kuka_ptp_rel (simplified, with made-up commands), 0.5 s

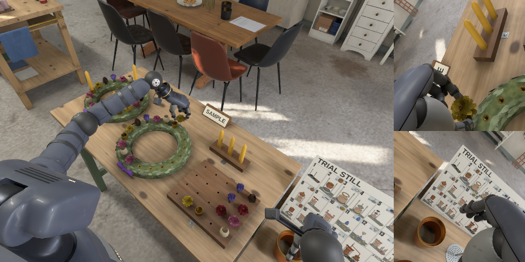R joints 91 82 -66 120 80 -83 37, 469 -363 216, 0 0 -100, 100 0 0, 96, tips 15 -12 123, 21 106 124, 4 106 125, -13 107 122, -28 104 102. L joints 71 40 -50 67 82 -75 -27, 672 262 102, 0 -1 -100, -69 72 0, 18, tips 15 -24 124, 15 -69 125, 6 -44 63, -10 -42 56, -22 -42 51. Torso joints 649. Base. Camera 104 -287 869, 53 42 -73, 65 -76 4

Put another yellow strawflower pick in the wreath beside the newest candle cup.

R: PTP_REL {A1 0.00, A2 -0.06, A3 -0.01, A4 -0.04, A5 -0.03, A6 -0.03, A7 0.01}
L: PTP_REL {A1 -2.59, A2 -0.09, A3 0.02, A4 -0.24, A5 -0.51, A6 2.29, A7 -1.16}
L: GRIP(2.3)
